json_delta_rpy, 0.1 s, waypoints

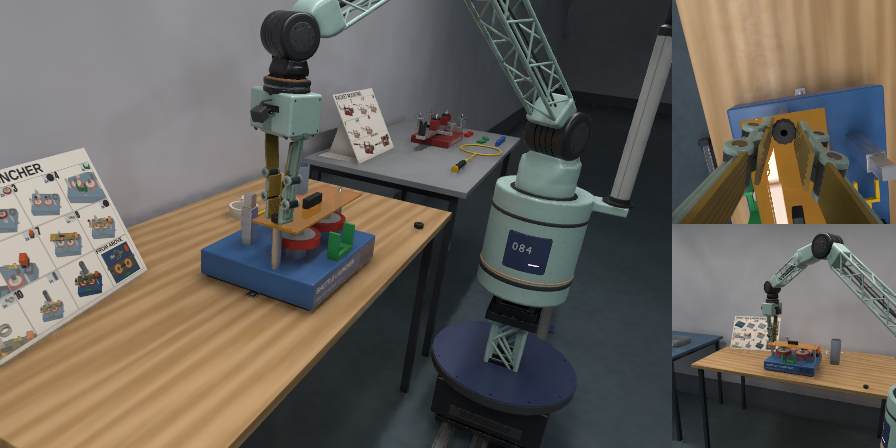R 834 -453 195, 0 0 -100, -30 -95 0, 28. Base. Camera 1726 73 570, -85 -38 -36, -44 89 9

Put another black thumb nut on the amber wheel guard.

{"arm": {"position": {"x": -0.1, "y": 1.5, "z": 0.0}, "rotation": {"roll": 0.0, "pitch": 0.0, "yaw": 4.0}, "grip": 0.21}, "base": {"forward": -0.4, "left": 0.0, "turn_left": 0.0}}
